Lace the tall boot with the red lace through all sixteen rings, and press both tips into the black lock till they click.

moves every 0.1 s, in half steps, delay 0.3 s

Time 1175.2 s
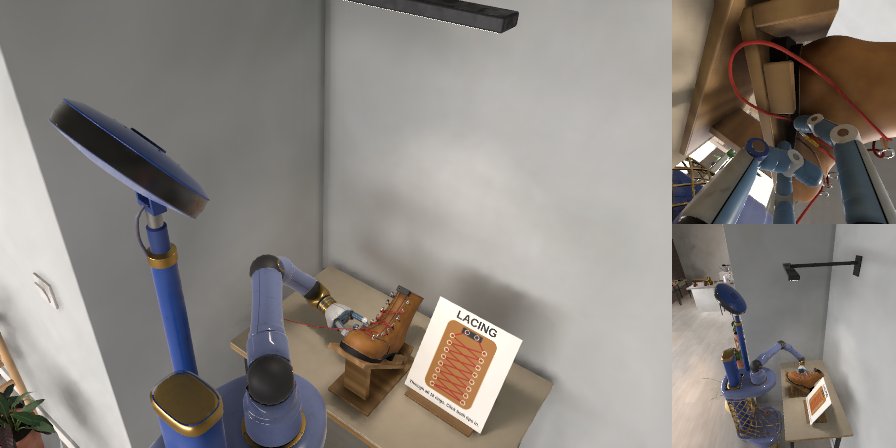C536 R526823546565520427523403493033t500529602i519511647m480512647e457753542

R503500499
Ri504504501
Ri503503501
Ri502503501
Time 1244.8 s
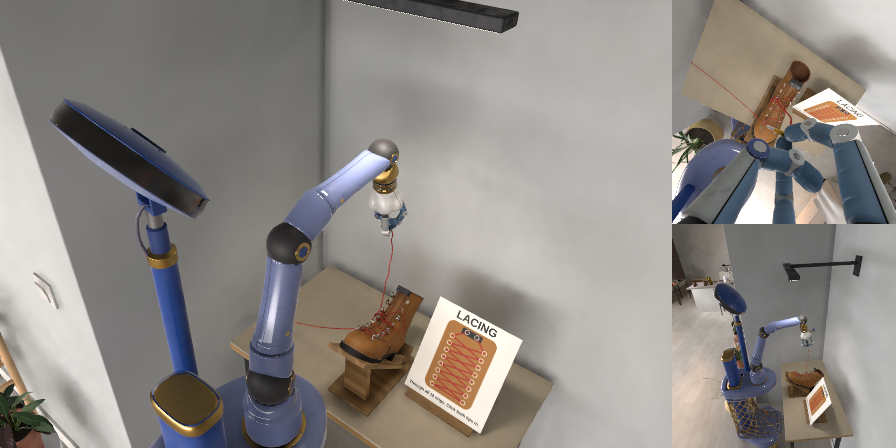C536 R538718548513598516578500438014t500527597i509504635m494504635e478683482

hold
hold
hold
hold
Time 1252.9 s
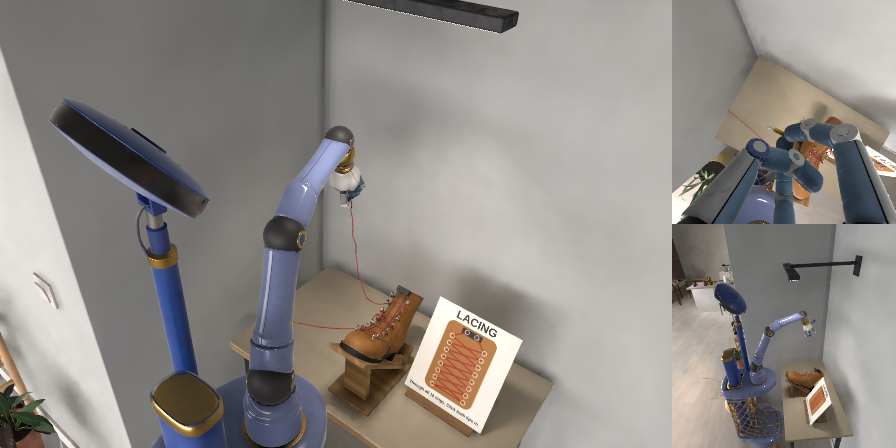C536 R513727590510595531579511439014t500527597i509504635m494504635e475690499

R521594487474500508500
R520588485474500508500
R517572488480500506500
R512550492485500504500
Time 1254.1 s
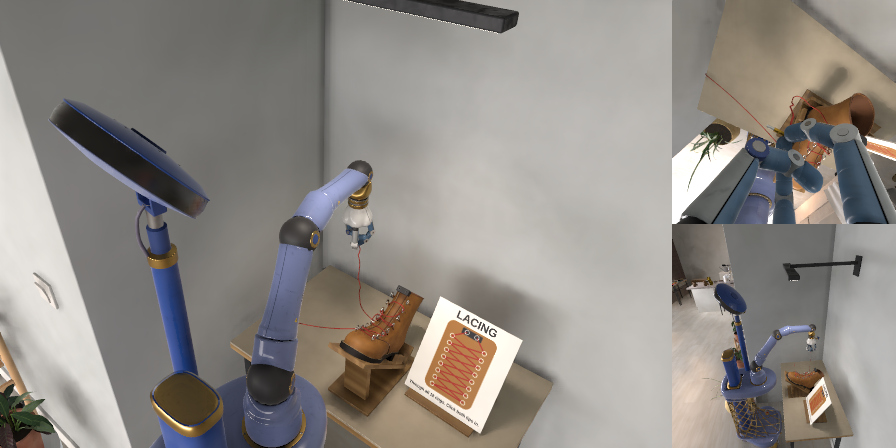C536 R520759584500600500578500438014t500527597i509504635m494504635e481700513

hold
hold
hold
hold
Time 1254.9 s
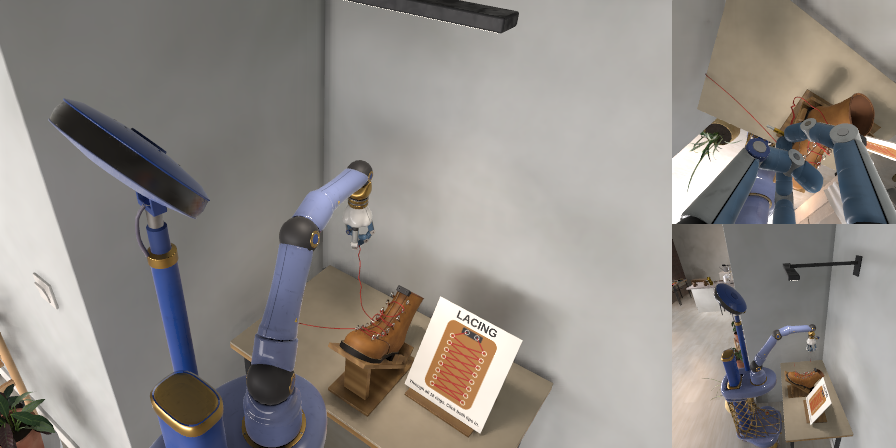C536 R520759584500600500578500438014t500527597i509504635m494504635e481700513

R509518484521500487500
R511522476532500482500
R515526472539500476500
R516532470543500473500
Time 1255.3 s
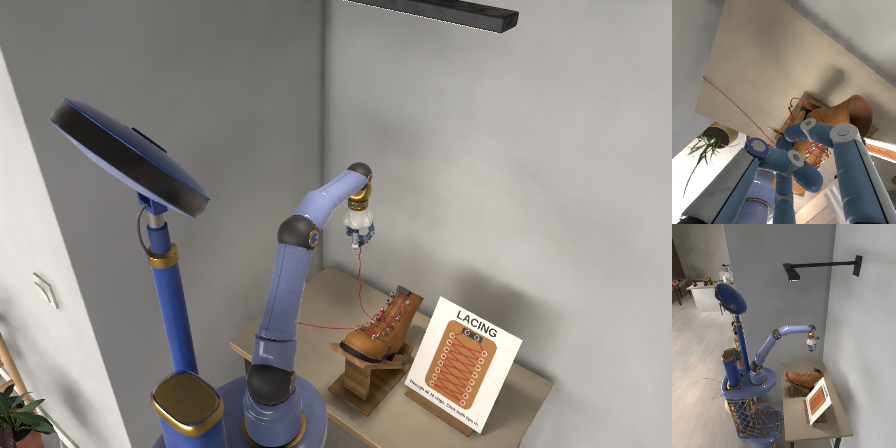C536 R521761583504600507578501438014t500527597i509504635m494504635e479696508

R516532470544500476500
R518530471544500476500
R517528472542500475500
R513524475531500481500
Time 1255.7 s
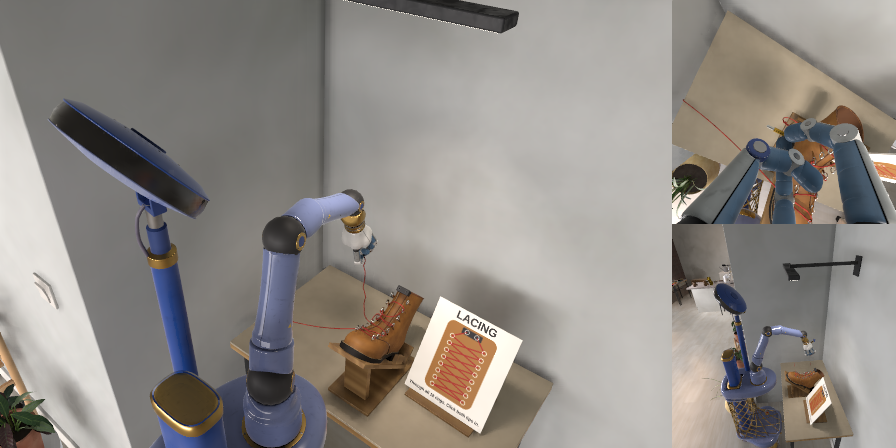C536 R525768578521591536579506439014t500527597i509504635m494504635e473685489

R514518478520500489500
R514516482515500491500
R515516481512500492500
R515518481512500492500
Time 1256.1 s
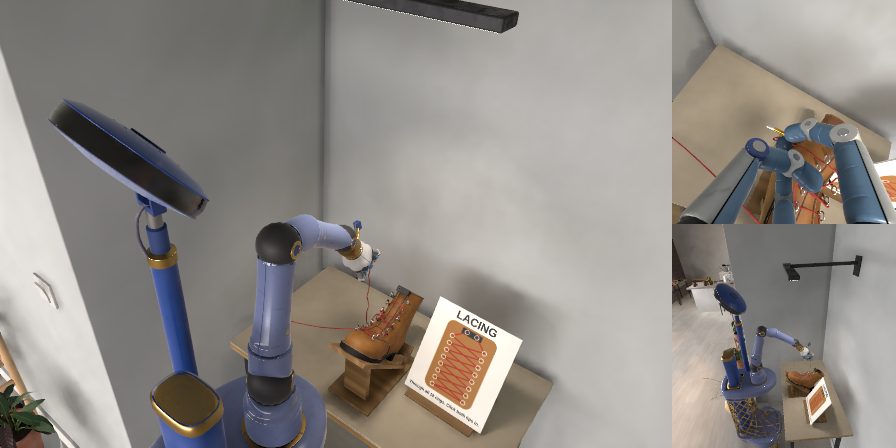C536 R529772574532577555580509441014t500527597i509504635m494504635e473682480

R515516481512500492500
R519516478515500491500
R520516474518500490500
R523516473518500490500
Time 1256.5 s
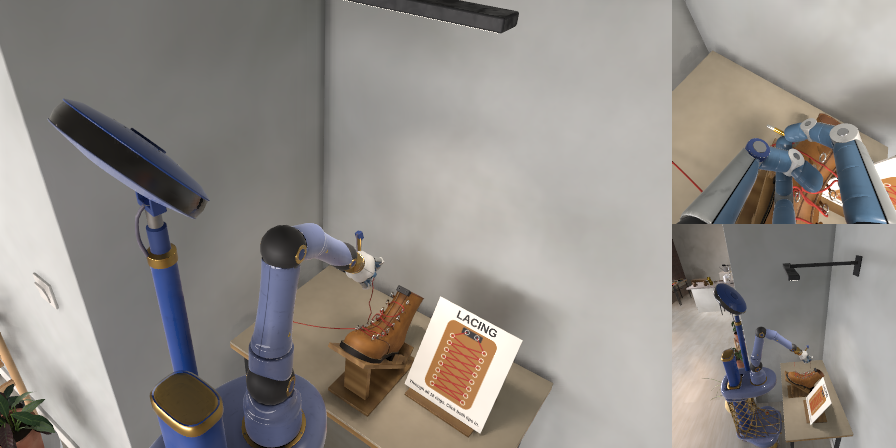C536 R532776570537569562580510441014t500527597i509504635m494504635e477682476

R520518474515500491500e534504493
R526518472511502490500e530506496
R533518466507504490500
R535516465502504490500
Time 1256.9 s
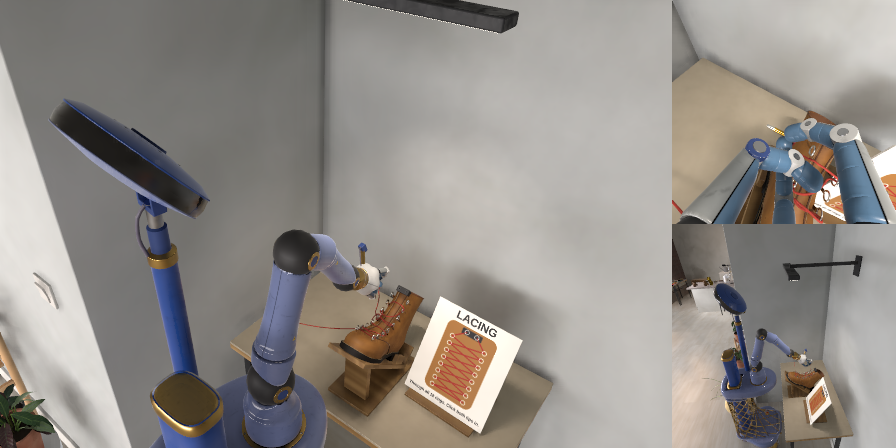C536 R537779565542559569581510442014t500527597i509504635m494504635e484682474

R537514466500504489500
R536512468500504489500
R534508474500508489500
R529506480499512488500
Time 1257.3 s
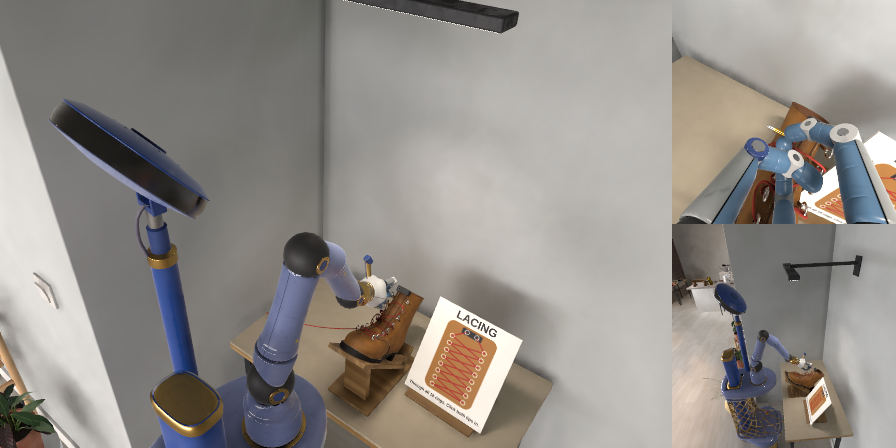C536 R544782558548553570580506441014t500527597i509504635m494504635e489684473

R522508486499514487500
R515510496500514489500
R510510502501510494500
R505506504501506498500
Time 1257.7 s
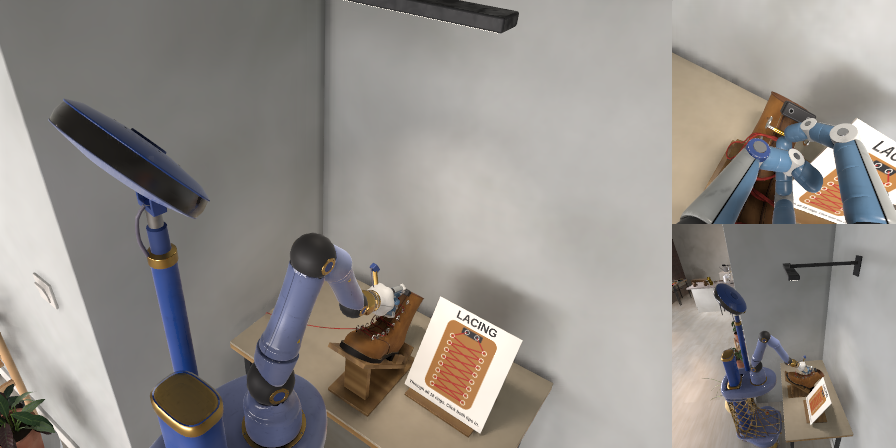C536 R551784553557549566576499435014t500527597i509504635m494504635e491685475

hold
hold
hold
hold
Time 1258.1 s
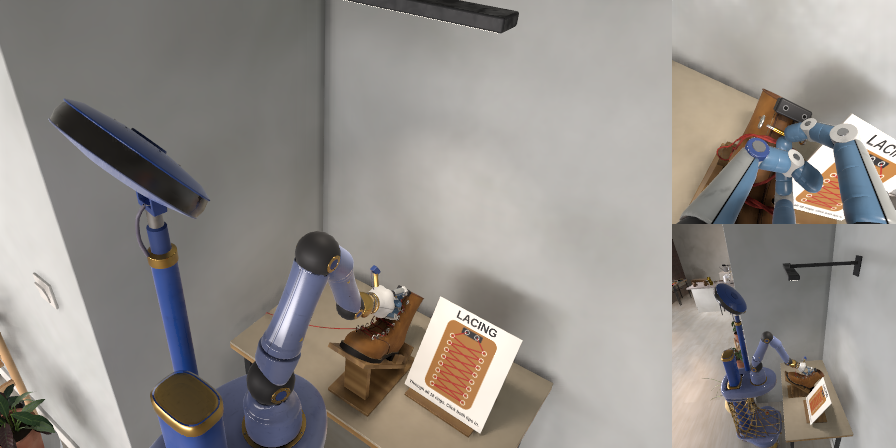C536 R552785553561547563573498431014t500527597i509504635m494504635e493686478

hold
hold
hold
hold
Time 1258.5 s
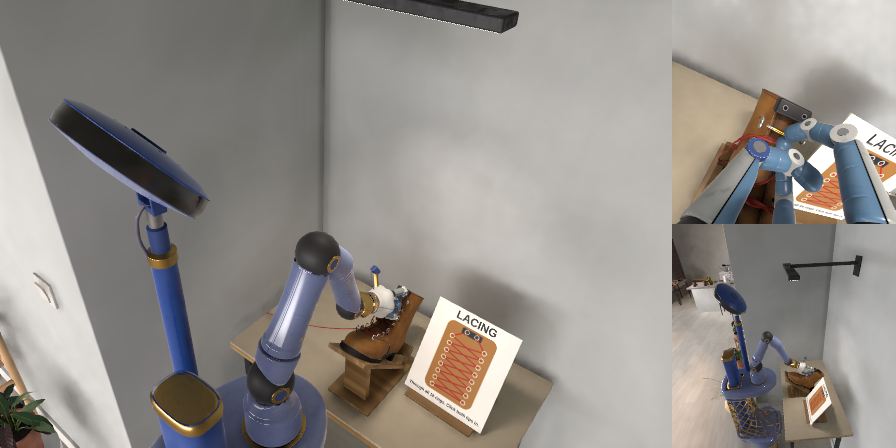C536 R552785553561547563573498431014t500527597i509504635m494504635e493686478

hold
hold
hold
hold
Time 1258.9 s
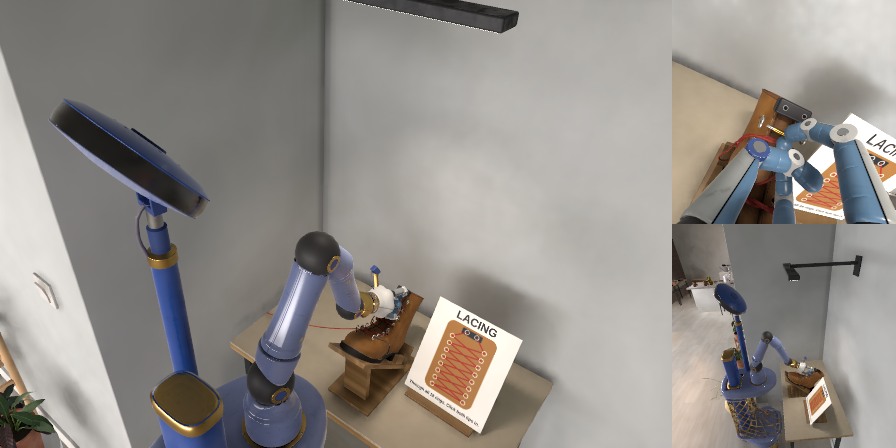C536 R552785553561547563573498431014t500527597i509504635m494504635e493686478

hold
hold
hold
hold
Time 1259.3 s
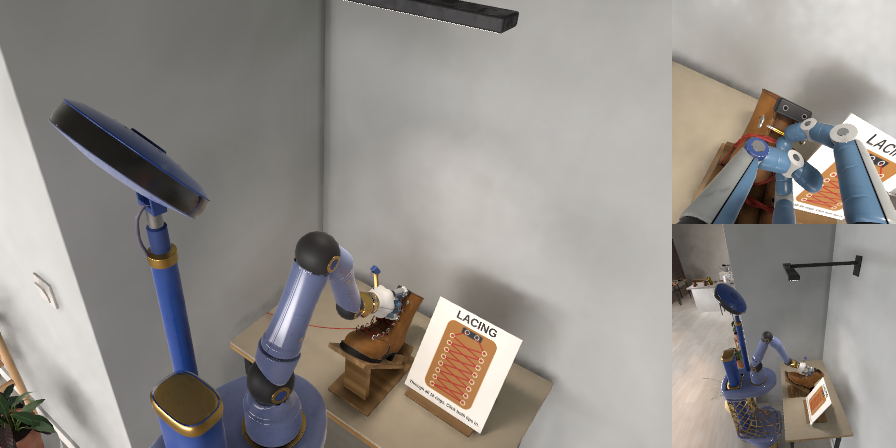C536 R552785553561547563573498431014t500527597i509504635m494504635e493686478

R498500504
R498500505
R497502507
R495502506
R495502506
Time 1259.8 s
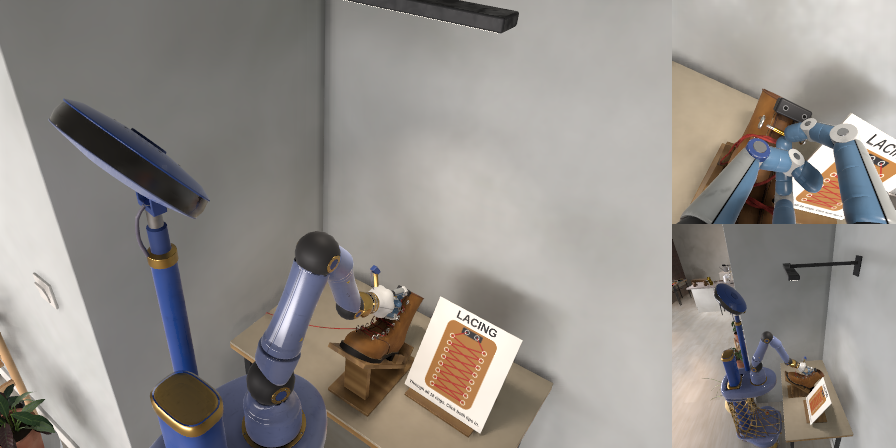C536 R552785554561547563573498431014t500527597i509504635m494504635e493686479

R495502506
R496500505
R497498503
R497498503
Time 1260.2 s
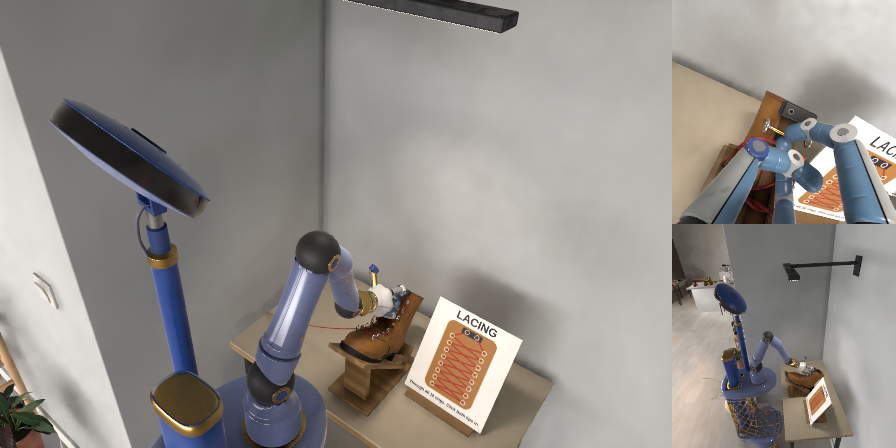C536 R551786555561547563573498431014t500527597i509504635m494504635e493686480

R498500505
R497500507500496500500
R495500506501494503500
R494500504503494503500
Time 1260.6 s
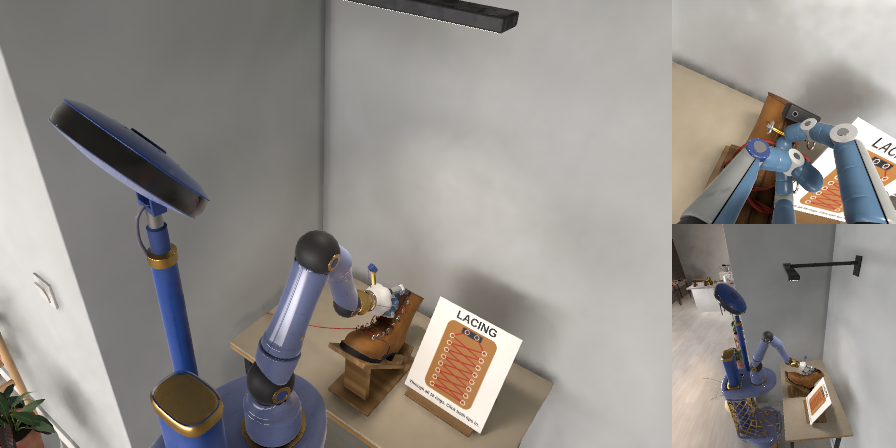C536 R550786556561547563572498431014t500527597i509504635m494504635e493686480

R493500506503494503500
R495500506502494501500
R498500505502496501500
hold
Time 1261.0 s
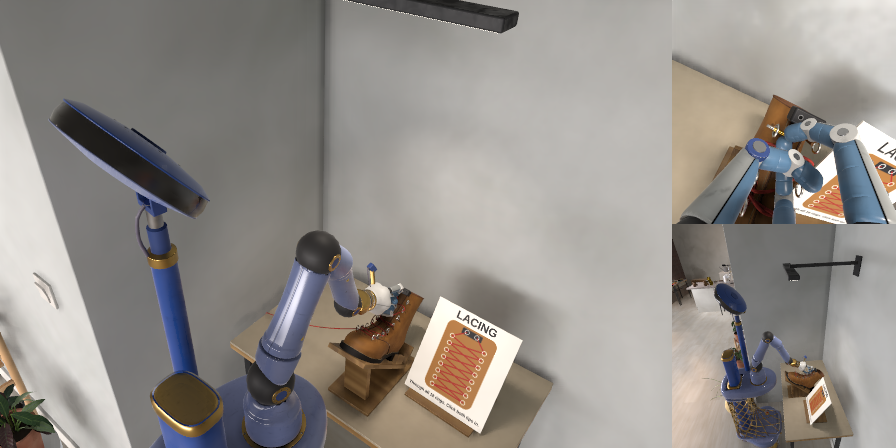C536 R549786557558547566575500434014t500527597i509504635m494504635e494686479

Rt500501503
Rt500500502
Rt500499499
Rt500499499
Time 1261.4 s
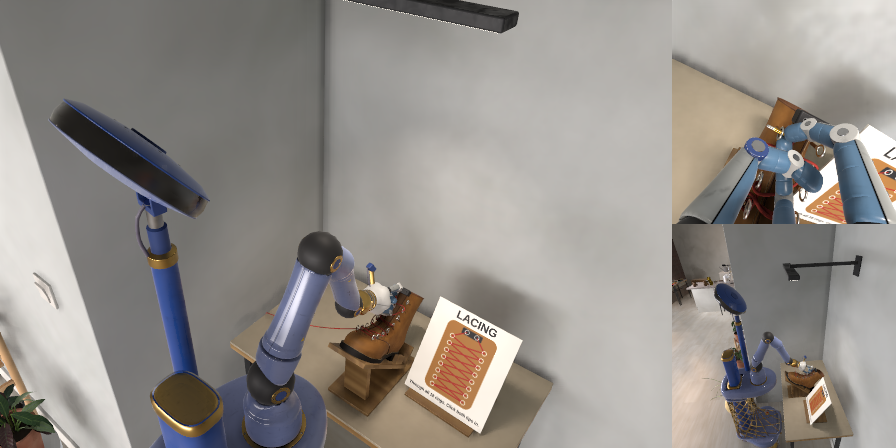C536 R548786558556547568577501436014t500527597i509504635m494504635e494687479

R497500501t500499499
Rt500500499
hold
R499500502
hold
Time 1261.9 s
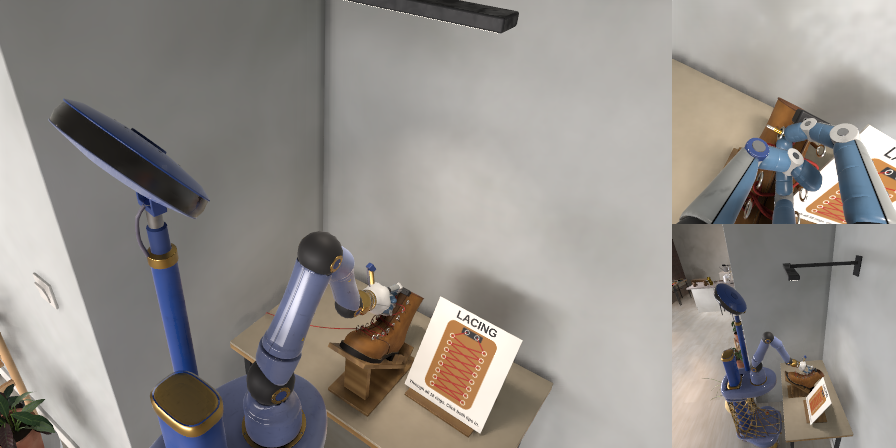C536 R548786558556547568577501436013t500526598i509504635m494504635e494687479

R497500503
hold
R500500500
hold
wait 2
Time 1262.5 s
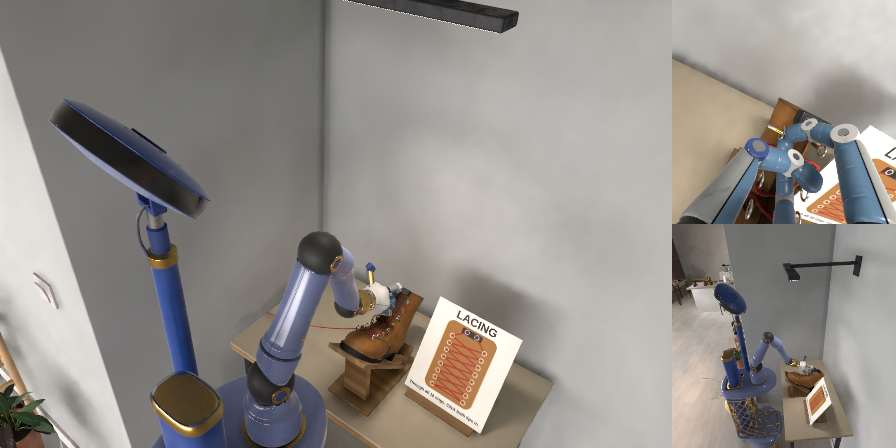C536 R548786559556547568576501436014t500527597i509505635m494505635e494687479

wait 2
Rt500493514i495498497m502498497
Rt500466534i499500497m497500497
Rt500462532i505504497m491503497
Rt500464522i507505497m489505497
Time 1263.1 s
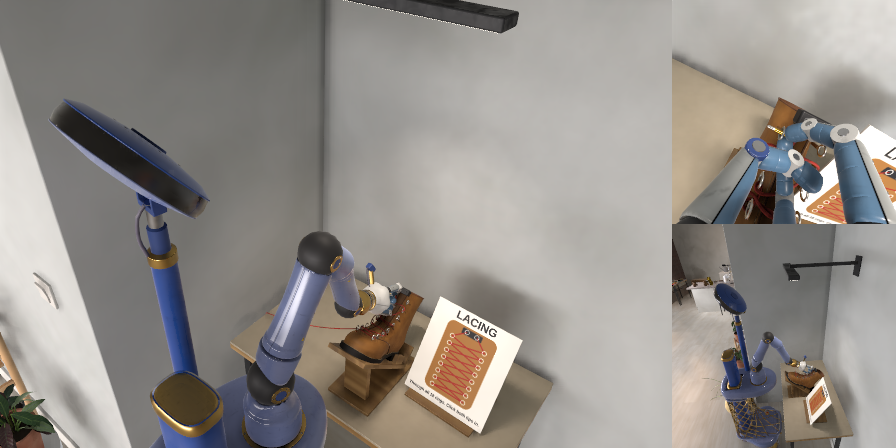C536 R548786558556547568577501436013t500526599i509505635m494505635e494687479

R498498499t500480510m493505498
R499496497t500486506i503502500m498502500
R496496494
R492492490t500498500i500500501m501500501
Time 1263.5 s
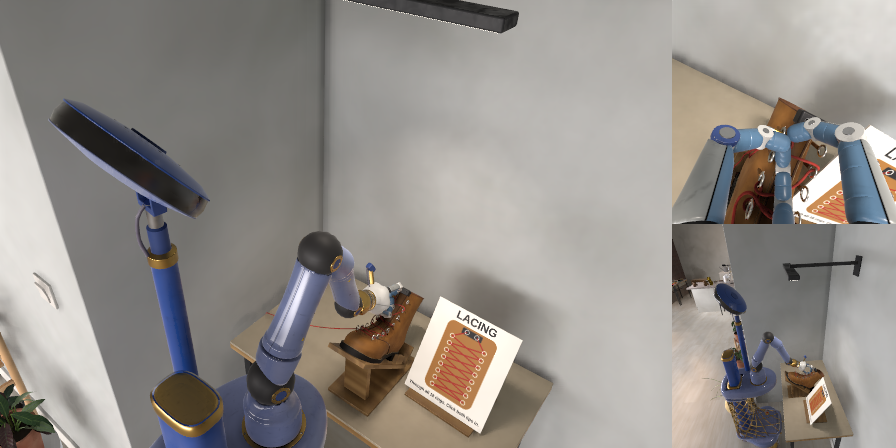C536 R548786558556547568577501436016t500487631i514509632m484508631e494686479

R489490486
R489490486
R489490486t500501500
R490492489
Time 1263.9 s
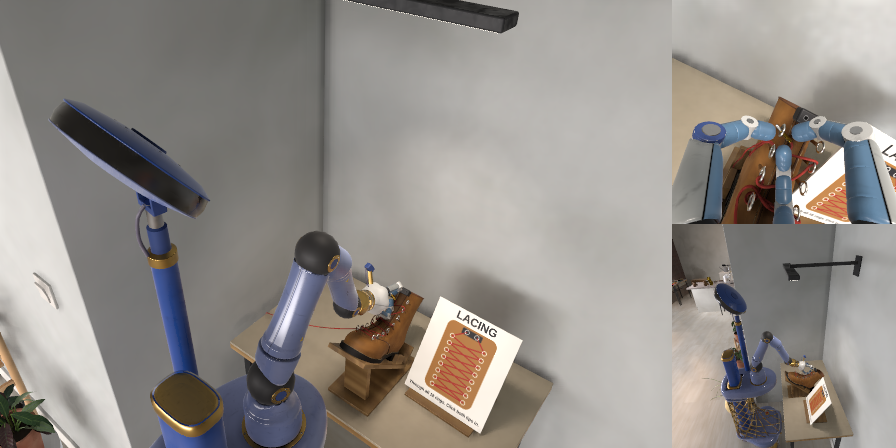C536 R547785557556547568577501436021t500481633i516509632m484509632e491685477

R494494493
hold
hold
hold
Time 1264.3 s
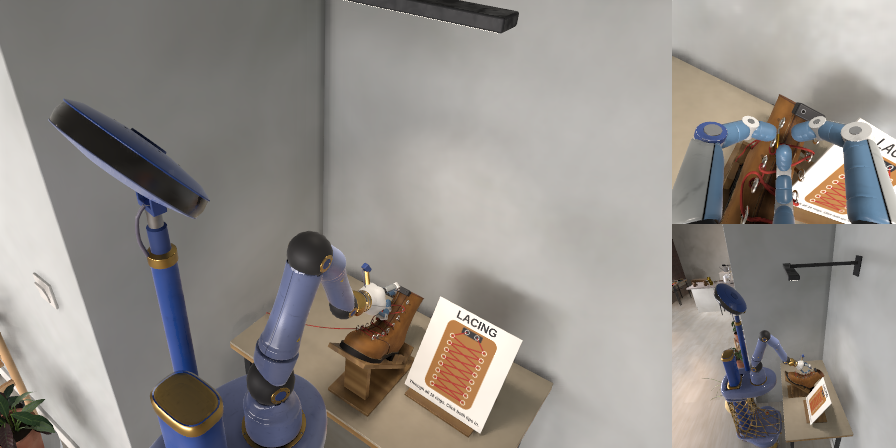C536 R544783554556547568577501436020t500482633i515509632m484509632e488684475

hold
hold
hold
hold
